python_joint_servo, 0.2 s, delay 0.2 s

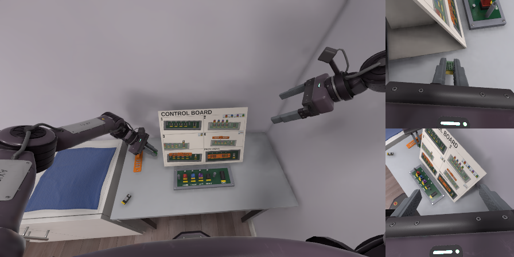R joints 152 -1 130 116 74 25 -57, 467 -299 429, 38 52 -76, 83 -56 4, 110. L joints 75 29 -119 49 -39 50 -159, 552 171 60, -16 -63 -76, -97 24 0, 13. Torso joints 839. Base. Camera 135 -6 745, 64 -4 -77, -6 -100 0
right.servo_j([2.660, -0.025, 2.269, 2.024, 1.295, 0.428, -0.989])
right.gripper.move(0.110)
left.servo_j([1.302, 0.502, -2.080, 0.853, -0.674, 0.880, -2.767])
left.gripper.move(0.013)
torso.move(0.839)
base.move(0.000, 0.000, 0.000)

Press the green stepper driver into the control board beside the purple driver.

right.servo_j([2.656, -0.024, 2.271, 2.024, 1.292, 0.424, -0.992])
left.servo_j([1.161, 0.914, -1.785, 1.472, -0.623, 0.402, -2.544])
left.gripper.move(0.000)
torso.move(0.841)
